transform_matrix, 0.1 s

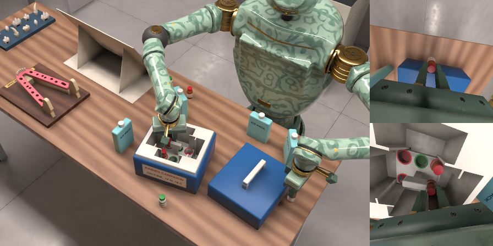R 574 -158 89, -9 -9 -99, 67 -74 1, 25. L 515 292 105, 0 -1 -100, 100 -8 0, 19. Base. Camera 1271 422 1215, -53 -39 -75, -59 80 0
right matrix: 0.733 0.673 -0.093 0.574 0.667 -0.739 -0.095 -0.158 -0.133 0.008 -0.991 0.089; gripper: 0.025
left matrix: 0.079 0.997 -0.004 0.515 0.997 -0.079 -0.006 0.292 -0.007 -0.004 -1.000 0.105; gripper: 0.019
base: 0.000 0.000 0.000

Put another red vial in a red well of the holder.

right matrix: 0.733 0.673 -0.093 0.574 0.667 -0.739 -0.095 -0.159 -0.132 0.007 -0.991 0.109
left matrix: 0.370 0.929 -0.007 0.513 0.929 -0.370 -0.005 0.283 -0.007 -0.004 -1.000 0.159; gripper: 0.013
